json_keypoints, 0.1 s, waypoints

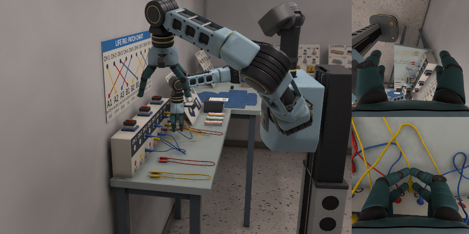R 473 -388 64, -2 1 -100, -3 100 1, 0, tips 18 -7 129, 19 6 128, -19 11 130, -19 -11 129. L 438 272 404, 2 -20 -98, 100 8 0, 112, tips 19 66 131, 19 -66 131, -19 -66 131, -19 66 131. Base. Camera 289 1290 638, 11 -95 -29, -99 -11 -1
{"right": {"points": [474.7, -388.9, 183.9, 472.9, -397.9, 63.8, 472.2, -377.9, 64.0], "thumb": [18.5, -6.7, 128.9], "index": [18.6, 6.0, 128.4], "middle": [-18.6, 10.7, 129.7], "ring": [-18.6, -11.1, 129.5]}, "left": {"points": [436.2, 296.4, 521.7, 503.9, 277.0, 404.3, 372.5, 267.1, 404.1], "thumb": [18.6, 66.1, 131.0], "index": [18.6, -66.1, 131.0], "middle": [-18.6, -66.1, 131.0], "ring": [-18.6, 66.2, 131.0]}, "base": [0.0, 0.0, 0.000]}

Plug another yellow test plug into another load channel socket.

{"right": {"points": [495.9, -349.5, 236.2, 494.0, -359.1, 116.2, 495.9, -339.2, 116.2], "thumb": [18.4, 8.4, 120.9], "index": [18.6, -16.1, 115.0], "middle": [-18.6, -15.6, 114.6], "ring": [-18.6, 14.9, 115.0]}, "left": {"points": [436.9, 297.2, 521.3, 504.3, 276.8, 403.9, 372.9, 268.2, 403.8]}, "base": [0.2, 0.0, 0.001]}
